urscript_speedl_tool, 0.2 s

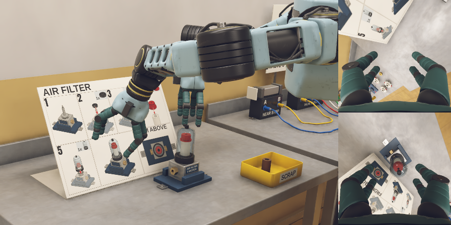R 80 395 1384, -1 100 -2, 11 -2 -99, 86, tips 18 -51 131, 19 51 131, -19 51 131, -19 -51 131. L -107 408 1176, -38 92 13, 90 40 -19, 70, tips 19 44 131, 19 -43 131, -19 -42 131, -19 43 131. Base. Camera 585, 2 27 96, 100 -6 0

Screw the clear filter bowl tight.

speedl(in_tool([0.140, -0.226, -0.046, -0.46, -0.21, -0.70]), a=5) # right
rq_move(59) # right
set_thumb([0.000, 0.000, 0.000]) # right
set_index([0.000, 0.000, 0.000]) # right
set_middle([0.000, 0.000, 0.000]) # right
set_ring([0.000, 0.000, 0.000]) # right
speedl(in_tool([0.000, 0.000, 0.000, 0.00, 0.00, 0.00]), a=5) # left
rq_move(93) # left
set_thumb([0.000, 0.000, 0.000]) # left
set_index([0.000, 0.000, 0.000]) # left
set_middle([0.000, 0.000, 0.000]) # left
set_ring([0.000, 0.000, 0.000]) # left
set_base([0.000, 0.000, 0.00])
